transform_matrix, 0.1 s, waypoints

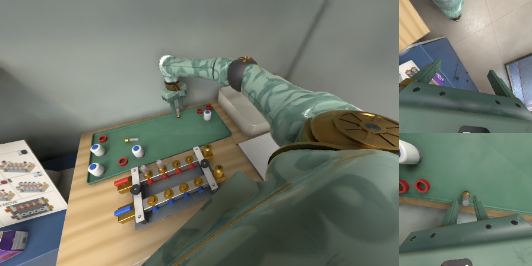R 584 -328 965, -2 -2 -100, -5 100 -2, 34. L 204 463 1123, 1 1 -100, -50 87 0, 110. Base. Head -42 50. Camera 109 -51 1411, 48 -43 -77, -67 -74 0
right matrix: -0.999 -0.049 -0.015 0.584 -0.048 0.999 -0.018 -0.328 0.016 -0.017 -1.000 0.965; gripper: 0.034
left matrix: -0.866 -0.501 0.005 0.204 -0.501 0.866 0.007 0.463 -0.008 0.004 -1.000 1.123; gripper: 0.110
base: 0.000 0.000 0.000
head: -0.732 0.872

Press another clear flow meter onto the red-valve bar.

right matrix: -0.998 -0.057 -0.012 0.588 -0.057 0.998 -0.019 -0.328 0.013 -0.018 -1.000 0.948
left matrix: -0.871 -0.491 0.009 0.204 -0.491 0.871 0.004 0.463 -0.010 -0.001 -1.000 1.123
base: 0.000 -0.001 0.000
head: -0.719 0.866
